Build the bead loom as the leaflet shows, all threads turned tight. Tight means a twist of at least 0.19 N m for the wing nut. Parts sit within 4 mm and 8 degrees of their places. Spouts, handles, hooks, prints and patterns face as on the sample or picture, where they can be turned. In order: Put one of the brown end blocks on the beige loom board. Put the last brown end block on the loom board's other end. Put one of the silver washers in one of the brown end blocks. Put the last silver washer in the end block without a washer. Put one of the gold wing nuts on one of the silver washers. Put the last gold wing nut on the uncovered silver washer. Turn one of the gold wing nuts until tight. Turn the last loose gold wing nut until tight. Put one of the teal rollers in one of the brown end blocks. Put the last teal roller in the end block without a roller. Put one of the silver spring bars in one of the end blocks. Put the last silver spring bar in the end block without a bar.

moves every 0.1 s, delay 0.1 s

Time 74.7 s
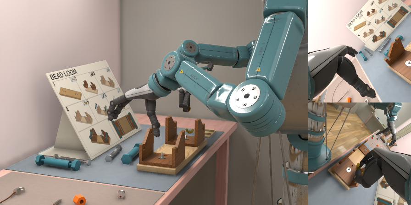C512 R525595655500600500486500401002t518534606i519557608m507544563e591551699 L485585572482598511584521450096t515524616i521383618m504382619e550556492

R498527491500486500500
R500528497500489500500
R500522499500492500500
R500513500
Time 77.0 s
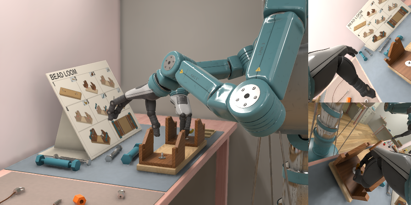C512 R524613651500600500506500400002t518534606i519557608m507544563e586555692 L485585573482598511584521450096t515524616i521383618m504382619e550556492

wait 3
Rt500502499i500498499
Rt500500499i500499500
Rt500499500i500501500
Rt500498500i500502500
Rt500497501i500503500
Rt500497500i500503500
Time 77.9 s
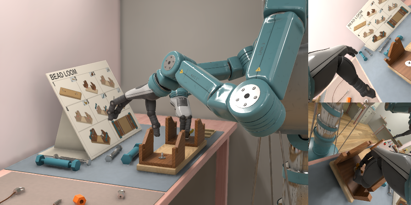C512 R524615651500600500506500400004t518532606i518559608m507544563e586555691 L485585573482598511584521450096t515524616i521383618m504382619e550556492

Rt499493500i499507499m500499504
Rt499496500m500500506
Rm500500506
Rt500501500m500500506
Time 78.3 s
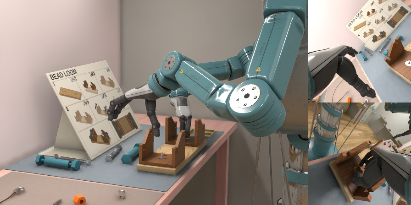C512 R524615651500600500506500400012t517527606i518565607m507544566e586555691 L485585572482598511584521450096t515524616i521383618m504382619e550556492

Rt500501500m500500505
Rm500500504
hold
hold
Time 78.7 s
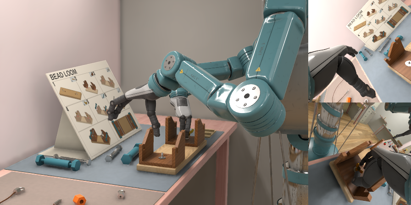C512 R524615651500600500506500400013t517527607i517566607m507544573e586555691 L485585573482598511584521450096t515524616i521383618m504382619e550556492

R500494500m500500501
R500486500
R500475500500502500500
R500467502500506500500
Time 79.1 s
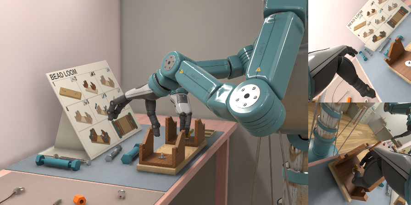C512 R524609651500600500505500400013t517527607i517566607m507544574e587554693 L485585573482598511584521450096t515524616i521383618m504382619e550556492

R501467512500510500500
R503473524500513500500
R506486539500516500500
R508497550500518500500
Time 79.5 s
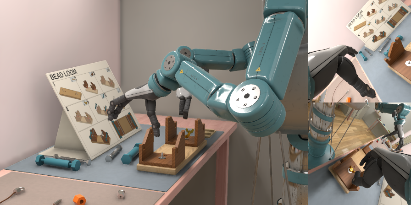C512 R525598660500600501487501401013t517527607i517566607m507544574e593550701 L485585572482598511584521450096t515524616i521383618m504382619e550556492

R508504556499520500500
R508505557499520500500
R508505557500520500500
R507505555501519500500e523488515
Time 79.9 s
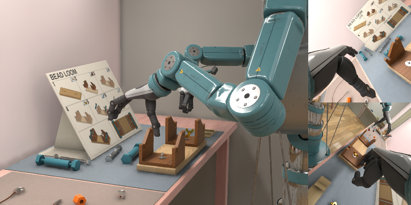C512 R529600683500600500460500408013t517527607i517566607m507544574e606547708 L485585573482598511584521450096t515524616i521383618m504382619e550556492

R507509549501518500500
R505514540500516500500
R503522525500512500500
R501528512500508500500
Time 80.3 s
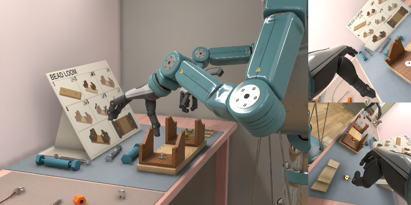C512 R531606700500600500440500420013t517527607i517566607m507544574e611545710 L485585573482598511584521450096t515524616i521383618m504382619e550557492

R501529503501506500500
R500523501501504500500
R501513500
R500505500500501500500
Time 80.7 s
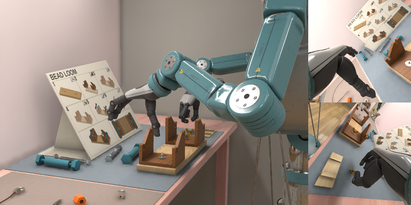C512 R531615701500600500435500424013t517527607i517566607m507544574e611549708 L485585572482598511584521450096t515524616i521383618m504382619e550557492

hold
hold
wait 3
R500506499500501500500
R499512499500502500500
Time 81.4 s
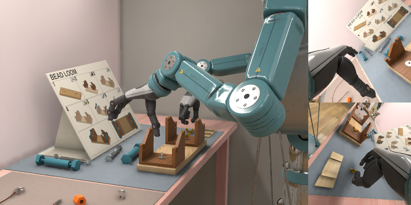C512 R531615701500600500435500424013t517527607i517566607m507544574e611549708 L485585573482598511584521450096t515524616i521383618m504382619e550557492

R499517499
R500517500
R500514499
R500509500
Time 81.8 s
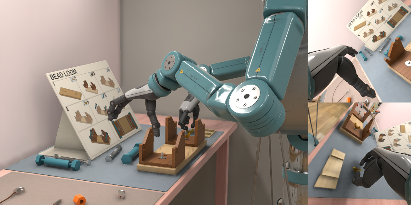C512 R531622701500600500434500425013t517527607i517566607m507544574e609552705 L485585573482598511584521450096t515524616i521383618m504382619e550557492

R500505500
hold
hold
hold
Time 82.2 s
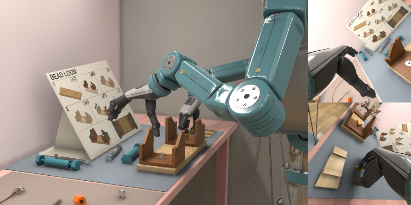C512 R531624701500600500434500425013t517527607i517566607m507544574e609552705 L485585573482598511584521450096t515524616i521383618m504382619e550557492

Rt500505500i500496501
hold
Ri500495500
Ri501494500
Ri501494500
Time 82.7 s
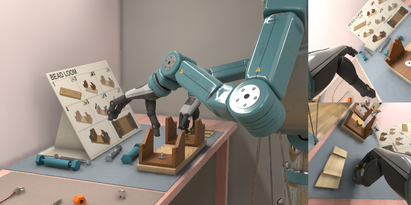C512 R531624701500600500434500425005t517532607i518561608m507544574e609552705 L485585573482598511584521450096t515524616i521383618m504382619e550557492

Rt501501500i501495500
Rt500502500i500494500
Rt500500499i500498499
Rt500502498i500497498m500500498
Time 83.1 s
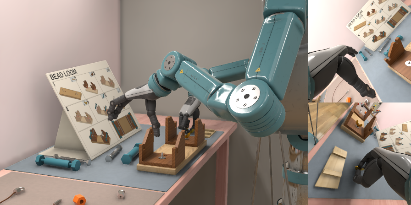C512 R531624701500600500434500425003t517532607i518557609m507544574e609552705 L485585572482598511584521450096t515524616i521383618m504382619e550557492

Rt501503498i501497497m500500497
Rt501505498i501496498
Ri501495498m500500497
Rm500500497
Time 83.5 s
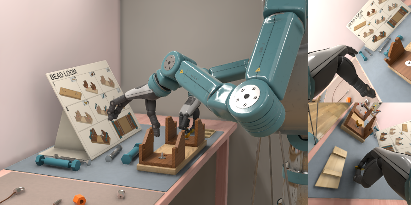C512 R531624701500600500434500425002t518534606i519557608m507544571e609552705 L485585573482598511584521450096t515524616i521383618m504382619e550557492

Rm500500497
Rm500500497
Rt500503499i501496498
Rt500501499i500499499m500500501
Rt500499500i500501500
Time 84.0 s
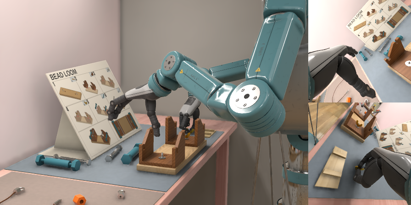C512 R531624701500600500434500425002t518534606i519557609m507544567e609552705 L485585572482598511584521450096t515524616i521383618m504382619e550557492

Rt500498500
Rt500497501i500502500
Rt500497500i500502500
Rt500494500i499507500m500500501
